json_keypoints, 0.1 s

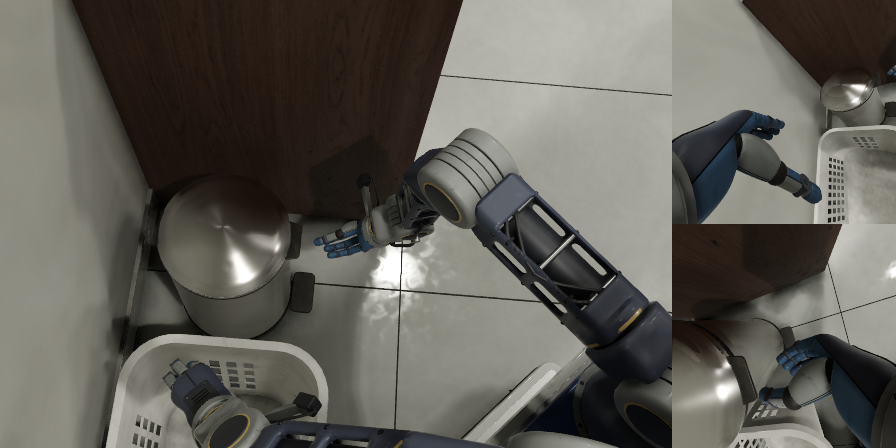R 742 -55 362, 48 79 -39, 0 -44 -90, 38, tips 13 14 105, 18 64 105, 3 65 105, -10 65 102. L 567 292 751, 0 0 -100, -100 0 0, 81, tips 13 10 103, 18 -89 104, 3 -89 105, -11 -90 102. Camera 373 321 1713, 26 -28 -92, -65 -75 5
{"right": {"points": [684.9, -149.6, 408.2, 741.9, -42.1, 387.6, 741.9, -67.8, 335.5], "thumb": [12.7, 13.8, 104.6], "index": [17.7, 64.2, 105.2], "middle": [3.4, 64.8, 105.2], "ring": [-10.5, 65.2, 102.4]}, "left": {"points": [567.0, 292.5, 871.1, 516.4, 292.4, 751.2, 617.0, 292.4, 751.0], "thumb": [12.6, 10.3, 103.3], "index": [17.8, -89.0, 104.3], "middle": [3.4, -89.5, 105.3], "ring": [-10.6, -90.1, 102.1]}}

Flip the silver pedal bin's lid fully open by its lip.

{"right": {"points": [688.3, -146.1, 408.2, 745.3, -38.5, 387.7, 745.4, -64.3, 335.3], "thumb": [12.8, 13.5, 104.6], "index": [17.6, 63.9, 105.6], "middle": [3.4, 65.0, 105.2], "ring": [-10.5, 65.0, 102.4]}, "left": {"points": [567.1, 292.5, 871.0, 516.6, 292.5, 751.1, 617.2, 292.5, 750.9]}}
